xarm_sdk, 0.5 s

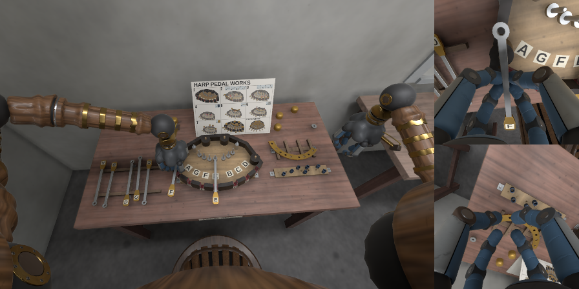R 494 -574 222, 0 0 -100, 31 95 0, 28, tips 0 -24 179, 24 0 179, 0 24 179, -24 0 179. L 507 145 126, -3 1 -100, 54 -84 -2, 11, tips 0 15 177, 16 -4 177, 2 -16 177, -14 3 177. Base. Head -4 58. Camera 105 -8 935, 52 -4 -85, -8 -100 0
right.set_servo_cartesian([493.9, -574.3, 221.6, -179.7, 0.1, 162.2])
right.set_gripper_position(124)
right.move_thumb(0.0, -24.0, 178.7)
right.move_index(24.0, -0.2, 178.5)
right.move_middle(0.0, 24.0, 178.5)
right.move_ring(-24.0, -0.2, 178.5)
left.set_servo_cartesian([506.6, 145.0, 126.0, -178.6, 0.9, 32.9])
left.set_gripper_position(49)
left.move_thumb(0.0, 14.9, 177.1)
left.move_index(15.7, -3.9, 177.4)
left.move_middle(2.2, -16.0, 176.8)
left.move_ring(-13.6, 3.2, 176.6)
base.move(0.0, 0.0, 0.0)
head.move(-4.4, 58.1)

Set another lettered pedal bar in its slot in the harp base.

right.set_servo_cartesian([493.7, -574.3, 221.7, -179.8, 0.1, 162.2])
right.set_gripper_position(126)
right.move_thumb(0.0, -23.9, 178.7)
right.move_index(24.4, -0.4, 178.9)
right.move_middle(0.0, 24.6, 179.0)
right.move_ring(-24.4, -0.4, 178.9)
left.set_servo_cartesian([491.1, 29.8, 124.9, -177.9, 2.5, 27.8])
left.set_gripper_position(0)
left.move_thumb(1.0, -3.1, 165.3)
left.move_index(-12.2, 13.2, 157.4)
left.move_middle(-3.7, 10.0, 158.8)
left.move_ring(9.4, -10.9, 160.6)
base.move(0.0, 0.1, 0.0)
